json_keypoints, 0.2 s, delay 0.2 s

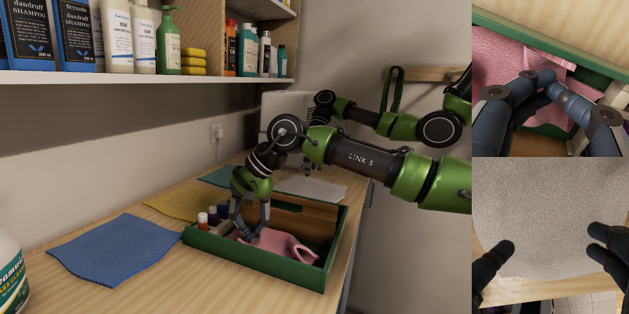R 549 -269 82, 0 1 -100, -14 -99 -1, 71, tips 0 -45 145, 12 44 147, -12 43 146. L 585 191 59, 1 0 -100, 96 27 1, 0, tips 0 2 145, 12 -3 147, -12 -3 147. Base. Camera 371 696 386, 43 -86 -27, -89 -45 2
{"right": {"points": [548.6, -270.3, 202.1, 555.2, -224.3, 82.4, 542.3, -314.5, 81.8], "thumb": [0.0, -44.6, 145.1], "index": [11.5, 43.9, 146.7], "middle": [-11.5, 43.4, 146.5]}, "left": {"points": [584.5, 190.9, 179.3, 595.0, 193.9, 59.4, 575.7, 188.6, 59.3], "thumb": [0.0, 2.3, 145.2], "index": [11.5, -2.8, 146.7], "middle": [-11.5, -2.6, 146.7]}, "base": [0.0, 0.0, 0.000]}

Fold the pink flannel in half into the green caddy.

{"right": {"points": [548.4, -270.1, 202.2, 555.0, -223.8, 82.5, 542.1, -314.7, 81.9], "thumb": [0.0, -44.9, 145.1], "index": [11.5, 43.5, 146.5], "middle": [-11.5, 43.7, 146.5]}, "left": {"points": [561.6, 164.7, 182.5, 572.6, 164.6, 62.6, 552.6, 163.9, 62.5], "thumb": [0.0, -2.8, 141.7], "index": [11.5, 2.0, 144.3], "middle": [-11.5, 2.4, 144.2]}}
